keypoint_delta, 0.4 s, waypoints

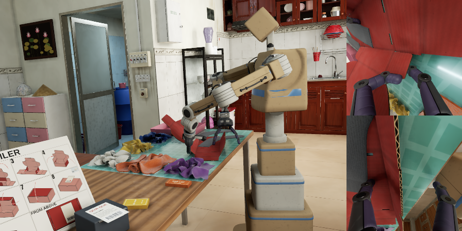R 285 469 1772, -2 97 -25, 98 -3 -20, 126, tips 0 -75 146, 0 74 146. L 57 459 1611, -2 78 62, -22 61 -76, 0, tips 0 0 146, 0 -12 109. Base. Camera 1287, -1 16 99, 100 7 0

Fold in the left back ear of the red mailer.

R496506502519505498501494501t500504502i500501500 L538481509504498502504498502t500500500i500500500 B500500500
